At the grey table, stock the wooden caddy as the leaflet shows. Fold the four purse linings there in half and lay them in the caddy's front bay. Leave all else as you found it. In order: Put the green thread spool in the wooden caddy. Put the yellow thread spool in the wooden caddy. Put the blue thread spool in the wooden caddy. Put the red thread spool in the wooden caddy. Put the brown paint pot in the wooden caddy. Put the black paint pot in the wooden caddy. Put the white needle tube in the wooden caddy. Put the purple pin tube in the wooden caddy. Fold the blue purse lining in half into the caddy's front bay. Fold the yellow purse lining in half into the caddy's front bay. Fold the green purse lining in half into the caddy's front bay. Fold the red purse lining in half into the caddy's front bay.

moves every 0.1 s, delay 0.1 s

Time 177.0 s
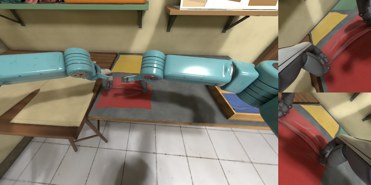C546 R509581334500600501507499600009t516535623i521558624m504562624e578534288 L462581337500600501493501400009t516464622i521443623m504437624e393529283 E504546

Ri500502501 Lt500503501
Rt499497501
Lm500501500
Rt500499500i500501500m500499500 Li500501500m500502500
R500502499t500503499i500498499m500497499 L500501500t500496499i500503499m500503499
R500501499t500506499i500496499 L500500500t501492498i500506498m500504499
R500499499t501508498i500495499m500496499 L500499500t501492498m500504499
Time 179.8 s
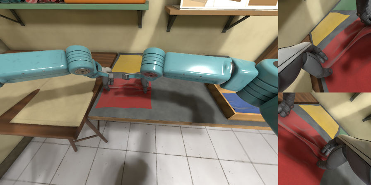C546 R509581336500600500507500600031t515524624i521570625m504570625e577533289 L462581340500600501493501400031t515476624i521430626m504430625e394529284 E504546

Rt500494500i500505500m500506500 Lt501505500i500494500m500495500
Rt500486500i500511500m500514500 Lt501513499i501487499m500489500
Rt500478499i500516500m500521500 Lt501520499i501480499m500485500
Rt501473498i500521499m500521499 Lt500526498i500475498m500482500
Rt501476498i500519499m500515500 Lt500515500i500486499m500483500
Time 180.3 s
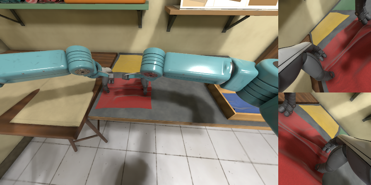C546 R509581336500600500507500600060t515509624i521582626m504586625e577533289 L462581340500600501493501400060t516491624i522414625m504419625e394529284 E504546

R500502500t500492500i500515499m501510500 Lt499504501i500497501m500486500
Rt499504501i500503500 Lt500497501i500503501m500490500
Rt499509502i500494501m500499501 Li500504501
Rt500515501i500487501m500494500
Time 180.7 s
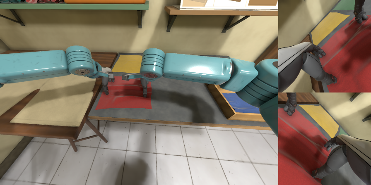C546 R509581336500600501507499600084t515497624i521598625m504595625e577533289 L462581340500600501493501400080t515500624i521406625m504403625e394529284 E504546

Rt501520501i500484501m500492500 Lt500493501i500505501m500504501
Rt501519500i500488500m500492500 Lt500487501i499508501m500508501
Rt501514500m500494500 Lt500487500i499508500m500508500
Rt501508499m500495500
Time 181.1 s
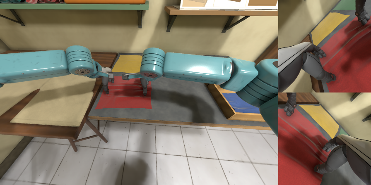C545 R509581336500600500507500600059t515511625i521581626m504587625e577533289 L462581340500600501493501400068t515493625i521413626m504407626e394529284 E504546

Ri500498499m500495500 Lt500495499i500503499m500505499
Rt500504499m500496500 Lt500496500i500503500m500505500
Ri500498500m500496500 Lt500498500m500505500
Rt500502500 Lm500504500
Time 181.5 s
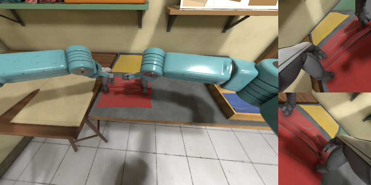C546 R509581336500600500507500600053t515513624i521579625m504583625e577533289 L462581340500600500493500400058t515488625i521418625m504413625e394529284 E504546

hold
Rt500501500m500498500 Lt500499500
hold
Rm500499500
hold
Lt500500499
hold
Li501500500
Lm500501500
hold
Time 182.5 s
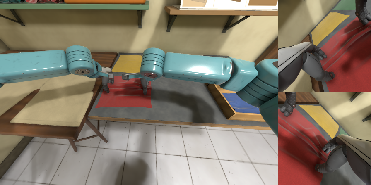C546 R509581336500600500507500600050t515513624i521578625m504579625e577533289 L462581340500600501493501400056t515488624i521419626m504416625e394529284 E504546

hold
R501502500501500500500t500499500i500502500m500501500 Lt500501501i500499500m500499501
Rt500492501i500509501m500508501 L500501500501501500500t500507501i500493500m500494500
R500502500501500500500t500486501i500516501m500515501 Lt500513501i500486500m500488500
R500502499502500500500t500484500i500516500m500516500 L500502500501500500500t500514500i500486500m500487500
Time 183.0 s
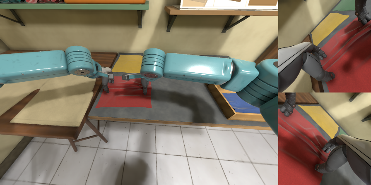C546 R509581336500600501507499600054t516513624i521582626m504582625e578533289 L462581340500600501493501400059t515490625i521417626m504415625e394529283 E504546

Rt500483499 L500502499502500500500t500514499
Rt500485498 Lt500511499
R500503499501500499500t500487498 Lt500509499
Rt500490498 Lt500507499
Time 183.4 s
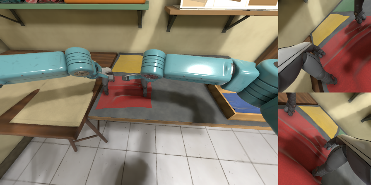C546 R509580336500600503507497600085t515497625i521597626m504597625e578533288 L463581340500600504492504400086t515504625i521403626m504403626e393529283 E504546

hold
Lt501503498
Rt500497499
Rt500498499
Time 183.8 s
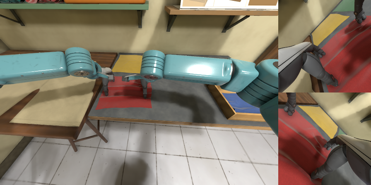C546 R509581336501600504507496600090t515492624i521597626m504597625e578533288 L463581340500600503492503400089t515507624i521403626m504403626e393529283 E504546

Rt500499499 Lt501500499
Rt500500499 Lt501499500
Rt500501500 Lt501498501
Rt500502501
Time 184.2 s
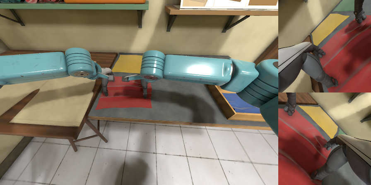C546 R509581336501600504507496600090t515492623i521597626m504597625e578534288 L462581340500600503492503400090t515507623i521403626m504403626e393529283 E504546

R500501500499500501500 L500500501499499500500t501497501
R500500501497500501500t500503501 L500499501497499500500
R500500502495500500500t500503501 L501499502496500501500t501496501
R500499502495500500500 L501499502495501501500
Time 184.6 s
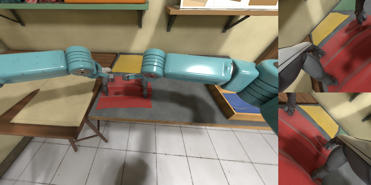C546 R509581336500600500507500600088t515494624i521597626m505597625e578534288 L462581340500600500493500400087t516505624i521403626m504402625e394529283 E504546

R500500504496500500500 L500499502496500500500t499499501
R501501507 L500500502t499500500
R501501509 L500501503499500500500
R501502509 L500501503
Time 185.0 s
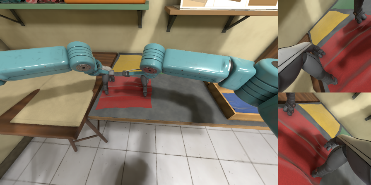C546 R509580338500600496507504600085t515496625i521597626m504595625e577533289 L463580341500600496493496400085t515503625i521403626m504403625e395529284 E504546

R501502509m499504501 L500501503
R501502508 L500501503
R501502506m499506500
L500501502m500498500
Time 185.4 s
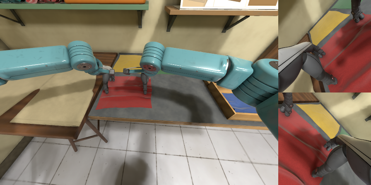C546 R509580341500600496507504600085t515496625i521597626m504594626e576534289 L463580342499600496493496400085t515503624i521403626m504404625e396529285 E504546

R500502502m500507500
Rm500507500
Lm500497500
Rm501506500
hold
Rt500502500i500499500m501500500 Lt500497500i500501500m500502500
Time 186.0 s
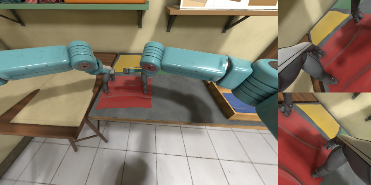C546 R509580341500600496507504600087t515496625i521597626m504598625e575534289 L463580342499600496493496400085t515503624i521403626m504403625e396529285 E504546

R500500501t500507500i500493500m500492500 L500500500t500492500i500507500m500508500
R500498500t500510500i500490500m500488500 L500498500t500488500i500510500m500512500
R500496499t500510500i500490500m500488500 L500496499t500489500i500510500m500512500
R500495498t500510500i500490500m500488500 L500494499501500500500t500489500i500509500m500512500
R500496498t500509500i500490500m500488500 L500496498t500490500i500510500m500512500
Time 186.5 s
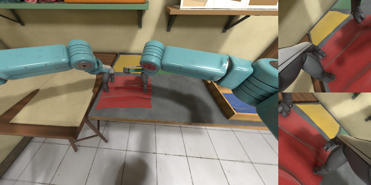C546 R509579341500600496507504600067t515506625i521587626m504587625e575533289 L463579341499600496493496400064t515492625i521413626m504414625e396528285 E504546

R500497497501501501500t500509500i500490500m500488500 L500497498501500500500t500490500i500510500m500511500e500495499
R500498496t500509500m500495500 L500499497t500492500i500510500m500505500
R500499494501500500500t500508500i500494500m500495500 L500500496501500499500t500498500m500504500
R500501493t500502499i500495499e503497499 L500501495502500499500t500498500m500502500
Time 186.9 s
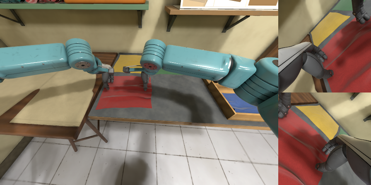C546 R509578340499600497508503600043t515517625i521576626m504574625e576533289 L463578341499600497493497400039t515480625i521425626m504427625e395527284 E504546

R500501492502500500500t501510498i500489498m500494499 L500500495t500497499i500504499m500503499
R500500491502500500500t500502500i500497500m500499500 L500501494501500500500t500498500i500500499m500501500
R499502492t500508499i500496499m500498499 L500501495501500500500i500499500
R499502495t500497501i500505501m500502501 L500502497m500499500
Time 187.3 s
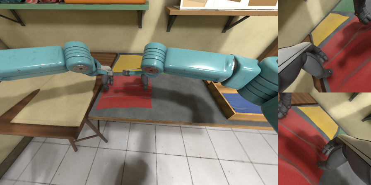C546 R509578337499600499508501600028t516525624i521567625m504569625e578532289 L463578339500600499493499400033t515477624i521430625m504429625e394527283 E504546

R499502497m500502500 L500502498
R500503499 L500503499
R500504499i500501500 L500504500
R500505500 L500505500
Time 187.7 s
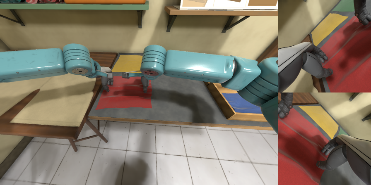C546 R509579335499600499508501600033t515523625i521571626m504571625e578533288 L463579338500600500493500400034t515478625i521428626m504429625e393528283 E504546

R500505500 L500505500
R500505500501500500500 L500505500
R500504500 L500504500
hold
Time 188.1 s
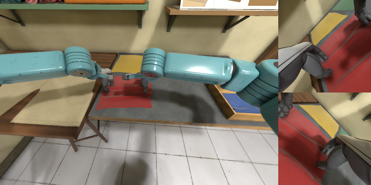C546 R509581335499600500507500600034t515522625i521571625m504571625e578534289 L463581338500600500493500400034t515478625i521429626m504429625e393529283 E504546

hold
R500504500t500506500i500495500m500496500 Lt500494500i500506500m500504500
hold
Ri500495500m500496501 Lm500504501
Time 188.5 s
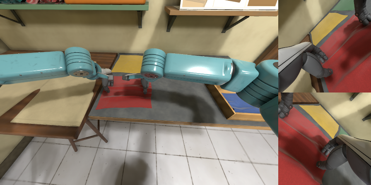C545 R509581335499600500507500600032t515523625i521569626m504569625e578534289 L463581338500600500493501400031t515476625i521429626m504431625e393529283 E504546

Rt501508498i500496499m500499500 Lt500494499i500506499m500501500
Rt502518495i500490497m500496498 Lt501486496i500513497m500504499
Rt502524493i500487496m500493497 Lt502480494i499516496m500506498
Rt501517495i500491497m500495498 Lt501488497i499512497m500504499
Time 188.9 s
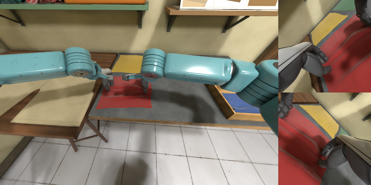C546 R509581335499600500507500600014t516534623i521560624m504566624e578534289 L463581338501600501493501400014t516464623i521436625m504435625e393529283 E504546

Rt500506499i500497500m500497500 Lt500498500i500504499
Rt500499501i500501501 Lt499505502
Rt500496502i500502501m500500501 Lt499506502i500499501
Rt499495502i500502501m500499501 Lt499505502i500498501m500501501
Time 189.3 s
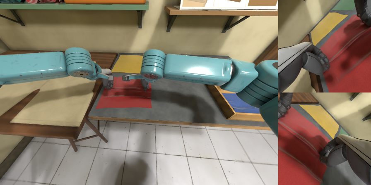C546 R509581335500600500507500600003t516542621i521556623m504563624e578534289 L463581338500600500493500400005t516460622i521443623m504437624e393529283 E504546

Rt499495502i500503501 Lt500504501
Rt499495501 Lt500503501i500498501
Rt500496501i500502501 Lt500503501
R500503500499500500500i500502501m500500501 Li500498501
R500502500497500500500t500495501i500504501m500502501 L499502500497500501500t500504501i500496501m500498501
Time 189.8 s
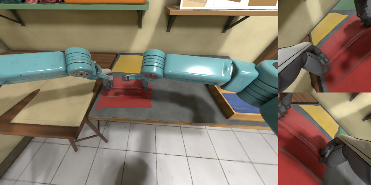C546 R509581336500600501507499600009t516537623i521559624m504563624e578534289 L463581338500600501493501400010t515464623i521441625m504437625e393529283 E504546

R500501500495500500500t500490502i500508501m500505501 L499501500495500501500t500509501i500492501m500495501
R500501501495500500500t500489501i500511501m500507501 L500501502495500500500t500511500i500489500m500494500
R500501503496500500500t500491501i500510501m500507501 L500501503496500500500t500508500i500490500m500494500
R500502504t499493500i500510501m500507501 L500501504i501491500m500494500
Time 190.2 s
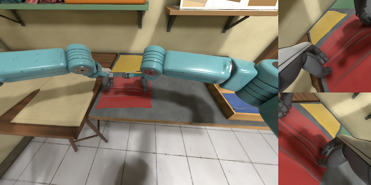C546 R509581335500600495507505600022t516528624i521564625m504566625e577534289 L463581338500600495493495400025t515474624i521435625m504433625e394528284 E504546

R501502505t499494500i500509501 L500501504i501493501m500494501
R501502505t499495500m500505501 L500502504t500501500i501494501
R501502505i501507501 L500502505
R501502505t500501500i501507501 L500502505
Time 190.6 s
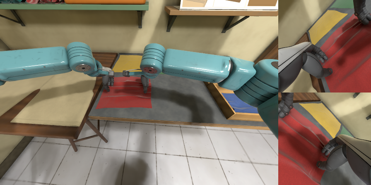C545 R509581337500600494507506600032t515522624i521569625m504570625e577534289 L463581339500600494492494400032t515476624i521430625m504429625e395528284 E504546

R501502505i501506501m500503501 L500502505i500496501
hold
Rm500502501
Li500496501
Ri500504501
Rm500501501 Lm500499501
Ri500501500m500501500 L500501501i500499500m500499500
R501500502t500506499i500497499m500498499 L500499501500499500500t500495500i500503500m500501500
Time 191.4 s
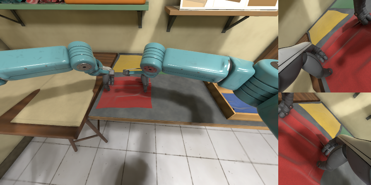C545 R509581338499600494507506600033t515523624i521571625m504571625e576534289 L463581340500600494492494400032t515476624i521430625m504429625e395529285 E504546

R501499501t501512498i500493499m500496499 L500498501t500499500i500501500m500502500
R500497500501501500500t502518496i499489498m500494499 L500496500502500500500t500496500i500502500
R500497499503501500500t501513497m500495499 L500496497503500500500t500501500i500500501m500502500
R500499497505500499500t499490502i500505501m500502501 L499499495504500500500i500500501
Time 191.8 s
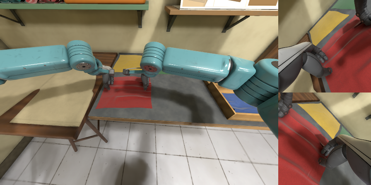C546 R509580338499600495508505600012t516537621i521562624m504566624e576533289 L463580340500600496493496400027t515473624i521431625m504430625e395528284 E504546

R500501497506500499500 L499501495504500500500i499500500
Rm500503501 L500502496504500500500i500500499
R500503499 L500502497
R500505499 L500504499
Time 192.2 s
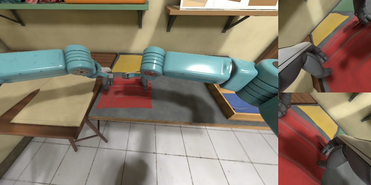C546 R509580337500600501508499600028t515525624i521569625m504569625e577533289 L463580339500600502493502400028t515475624i521431625m504431625e394529283 E504546

R500505500e501499500 L500505500
R500504500 L500505500
R500504500500500500500 L500504500
hold
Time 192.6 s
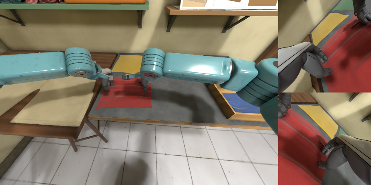C546 R509581337500600501508499600029t515525624i521569625m504569625e577533289 L462581338500600502493502400028t515474624i521431625m504431625e393529283 E504546

hold
Rt501504500i500496500m500495500 Lt500497500i500504500m500505500
hold
Ri500496500 Lt500497500i500504500
Rt501504500i500497500 Lt500496500i500503500
Rm500499500 Lt501495499m500501499
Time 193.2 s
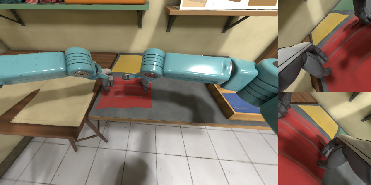C545 R509581337500600501508499600023t514526624i521565625m504564625e577533289 L463581338500600502493502400023t515474624i521435625m504436625e393530283 E504546

Rt502514497i500492498m500495499 Lt502485496i499508497m500505498
Rt503524492i500487495m500492497 Lt503476492i499513495m500508497
Rt503522493m500493497 Lt502480493
Rt501509497i500496499m500496499 Lt501492497i500505499m500503499
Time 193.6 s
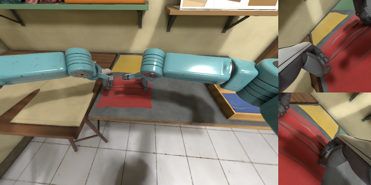C546 R509581337500600501508499600006t516537622i521556623m504559624e577533289 L462581338500600501493501400004t516461621i520444622m504441623e393530283 E504546

Rt500499501i500500501m500500501 Lt500497500i500502500m500501501
Rt500497502i500501501 Lt500501501i500501500m500499501
Rt500495502i500501501m500501501 Lt499503502i500500501m500499502
Rt500495502i500502501 Lt499505502i500499501
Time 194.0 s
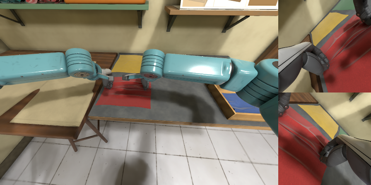C546 R509581337500600501508499600000t516541621i521555623m504556623e577533289 L462581338500600502493502400000t516457620i521444623m504443623e393530283 E504546

Rt499495502i500503502m500501502 Lt499506502i500498501
Rt499495502 Lt500505502i500498501
Rt499495502 Lt500504502
Li501498501m500499501
Lt500504501
Ri500503501m500502501 L500502500t500505501i500498501m500499501
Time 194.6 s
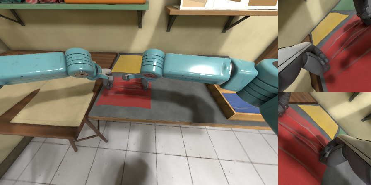C546 R509581337500600502508498600003t516538623i521556624m504556624e577533289 L462581338500600502493502400004t516462623i521443624m504443624e393530283 E504546

R500502500t500495502i500504501m500504501 L500501500i500497501m500497501
R500501500m500505501 L500500500m500496501
Rt499494502i500504501m500505501 Lt500504502i500497501
R500501500t499494501 Li500497501m500497501
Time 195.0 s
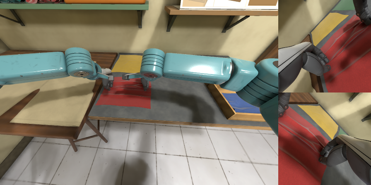C546 R509581337500600502508498600007t516537624i521559625m504559625e577533289 L463581338500600502493502400009t515465623i521441625m504441625e393529283 E504546

Rt499493501i500503500m500503500 Lt499503501
Ri500502500 Lt499504501i500499500m500499500
Rt499494501m500501500 L500501500
Ri500499500m500499500
Rt500497501i500499500m499500500 Lt499504501
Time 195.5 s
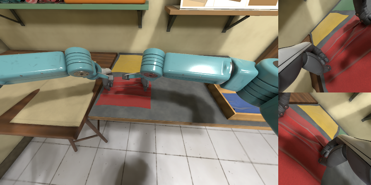C546 R509581337500600502508498600013t515534624i521561625m504562625e577533289 L463581338500600502493502400012t515466624i521439625m504439625e393529283 E504546

R500500500t500496501i500501500m500501500 L500500500t499510500i500495500m500495500
R500498500t500493501i500505500m500505500 L500498500t499517500i500490500m500490500e499495499
R500495500t500489500i500510500m500509500 L500494500500501499500t500518499i500490500m500490500
R500491499500499500500t500490500i500510500m500509500 L500490500t500509500
R502488501i500506500 L503488502t501499500
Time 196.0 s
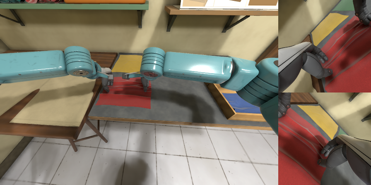C546 R509580337500600501508499600020t515529625i521564625m504565625e577533288 L462580338500600502493502400031t514478625i521432625m504432625e393528283 E504546

R507486504 L508485506
R515483508 L516483510t500496500
R524480512 L523480515t500498500
R527480515 L527480518
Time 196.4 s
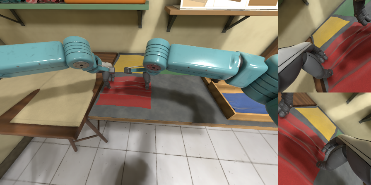C546 R512574338500600501507499600036t515522624i521572625m504572625e580530288 L466574340501600502492502400037t515480624i521428625m504428625e396526285 E504546

R526483514 L525483517
R518488509 L517489512
R508494504 L508494506500500500500
R502499501
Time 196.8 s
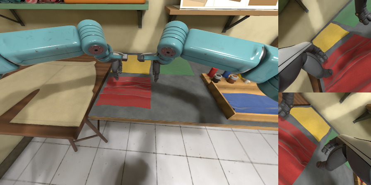C546 R522567343500600501507499600036t515521624i521572625m504573625e586527286 L475567347500600501492501400036t515479624i521428625m504428625e406522290 E504546

hold
hold
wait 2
B504501500
B514505500
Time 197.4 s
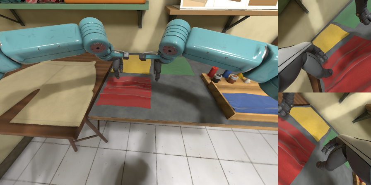C546 R523566344500600501507499600036t515521624i521572625m504573625e586527285 L476566347500600501492501400036t515479624i521428625m504428625e407522291 E504546

B528511500
R499502502499500500500 B541517501
B549520501
B549520500
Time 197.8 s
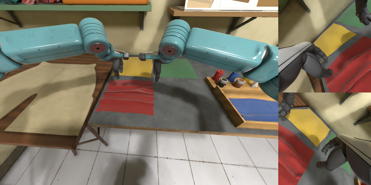C546 R523567344500600501507499600036t515521624i521572625m504573625e586527286 L476566347500600501492501400036t515479624i521428625m504428625e407522291 E504546

B544518500
B534514500
B520508500
hold
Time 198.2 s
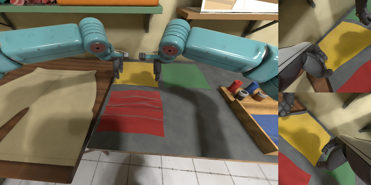C546 R523567344500600500507500600036t515521624i521572625m504573625e586527285 L476566347501600501492501400036t515479624i521428625m504428625e407522290 E504546

hold
hold
hold
hold
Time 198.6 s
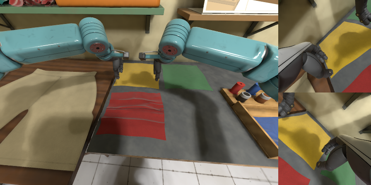C546 R523566344500600501507499600036t515521624i521572625m504573625e586527286 L476566347501600501492501400036t515479624i521428625m504428625e407522291 E504546

hold
R501500513500501500500 L501500513
R502502527 L502502528500501500500
R502505537500502500500 L503505539500502500500
